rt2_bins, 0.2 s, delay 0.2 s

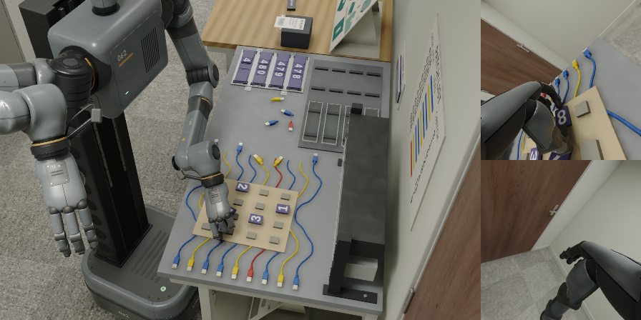R 359 -518 482, 0 0 -100, 71 -71 0, 96, tips 17 -13 122, 29 106 123, 6 107 125, -18 107 121. L 428 -126 14, 29 6 -96, -52 85 -10, 19, tips 17 -21 108, 26 -70 109, 6 -44 74, -13 -40 66. Base. Camera 902 -932 1296, -31 61 -73, 89 45 -1

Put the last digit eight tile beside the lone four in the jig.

0 128 128 128 128 128 128 0 128 128 128 128 128 128 128 128 128 128 128 128 127 141 143 128 130 116 245 128 127 128 128 129 128 128 128 126 128 128 126 128 128 128
